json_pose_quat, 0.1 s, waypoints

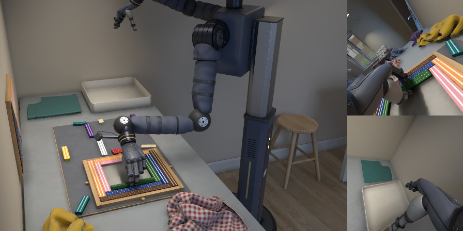R 622 4 430, 0 0 -100, 100 0 0, 96, tips 15 -12 123, 21 106 124, 4 106 125, -13 107 122, -28 104 102. L 150 659 35, -27 21 -94, 72 -61 -34, 21, tips 16 -27 124, 24 -63 126, 7 -63 126, -10 -40 63, -21 -40 56. Base. Camera -516 1609 804, 43 -81 -40, -88 -47 1
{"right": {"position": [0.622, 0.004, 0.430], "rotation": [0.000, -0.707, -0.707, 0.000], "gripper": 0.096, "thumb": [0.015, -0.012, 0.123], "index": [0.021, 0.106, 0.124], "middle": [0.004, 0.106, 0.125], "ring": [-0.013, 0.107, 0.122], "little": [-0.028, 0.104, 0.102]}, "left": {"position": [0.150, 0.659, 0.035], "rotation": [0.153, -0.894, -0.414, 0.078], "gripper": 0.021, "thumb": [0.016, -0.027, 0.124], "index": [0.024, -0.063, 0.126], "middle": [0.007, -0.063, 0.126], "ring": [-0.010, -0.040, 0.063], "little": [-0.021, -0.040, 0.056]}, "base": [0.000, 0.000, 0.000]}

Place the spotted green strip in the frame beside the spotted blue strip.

{"right": {"position": [0.623, 0.004, 0.430]}, "left": {"position": [0.150, 0.659, 0.036], "rotation": [0.155, -0.894, -0.414, 0.077], "gripper": 0.023, "thumb": [0.016, -0.026, 0.125], "index": [0.024, -0.065, 0.126], "middle": [0.007, -0.065, 0.126], "little": [-0.021, -0.040, 0.057]}, "base": [0.000, 0.000, -0.001]}
